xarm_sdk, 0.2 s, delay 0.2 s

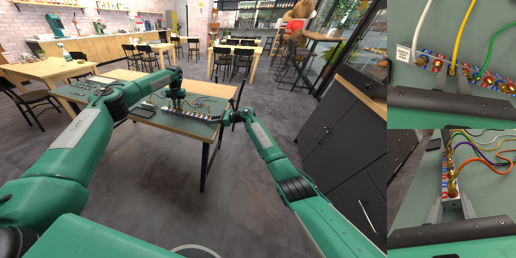R 767 90 20, 12 92 -38, 99 -13 0, 35. L 802 310 50, -1 -1 -100, 4 -100 1, 18. Camera 139 23 470, 74 20 -64, 26 -97 0
right.set_servo_cartesian([767.3, 89.9, 20.3, -179.3, -67.6, 82.0])
right.set_gripper_position(269)
left.set_servo_cartesian([802.0, 309.7, 50.0, 179.6, 0.4, 2.5])
left.set_gripper_position(138)

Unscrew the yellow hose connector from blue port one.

right.set_servo_cartesian([767.2, 90.2, 20.1, -179.2, -67.6, 82.0])
right.set_gripper_position(189)
left.set_servo_cartesian([802.2, 308.9, 50.4, 179.8, 0.1, -47.4])
